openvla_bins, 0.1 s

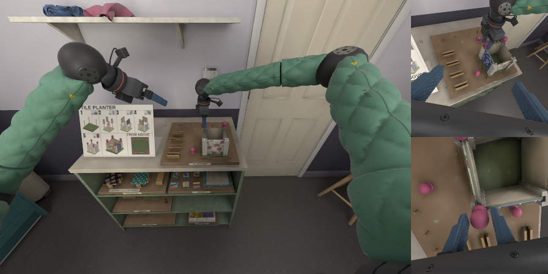R -8 -78 843, 0 79 61, 4 61 -79, 36. L -194 -137 523, 41 15 90, 84 31 -44, 110. Base. Camera 621, 0 -79 -61

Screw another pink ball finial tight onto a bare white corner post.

128 128 128 128 125 126 94 128 128 128 128 128 128 255 128 128 128
